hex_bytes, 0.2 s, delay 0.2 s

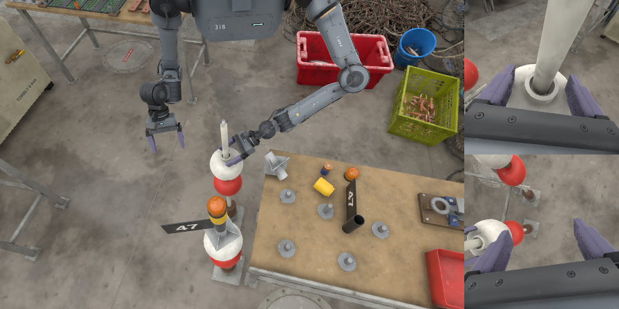R -249 821 523, 8 90 -42, -98 0 -18, 94. L -43 967 567, -83 46 -32, -36 0 93, 78. Base. Camera 1808, -1 86 51, 100 1 0

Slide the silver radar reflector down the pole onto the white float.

8008008008008008000007C68416297A07898392A8800800800
